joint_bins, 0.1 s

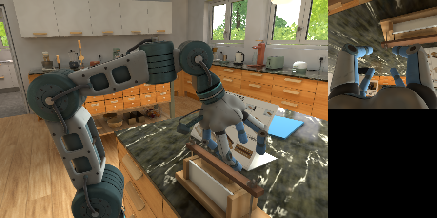R joints 56 59 -19 103 0 68 -54, 9 -458 277, -19 -42 -89, 53 -80 27, 76, tips 0 -48 158, 47 0 157, 0 47 158, -47 0 157. Torso joints 585. Base. Camera -320 -61 553, 83 -46 -32, -50 -87 -3

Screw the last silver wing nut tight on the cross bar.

done
